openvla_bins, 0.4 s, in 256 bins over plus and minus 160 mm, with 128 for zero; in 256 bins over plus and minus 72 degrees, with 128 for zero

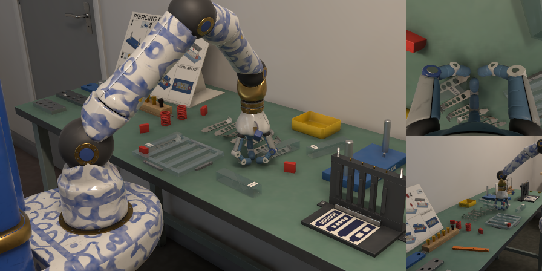R 133 71 1482, 5 92 39, -90 -13 42, 17, tips 0 -17 133, 14 8 132, -14 8 132. Base. Camera 663, -4 -92 -40

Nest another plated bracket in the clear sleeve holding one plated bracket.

131 95 141 135 138 126 30 128 128 128 128 128 128 128 128 128 128 128 128
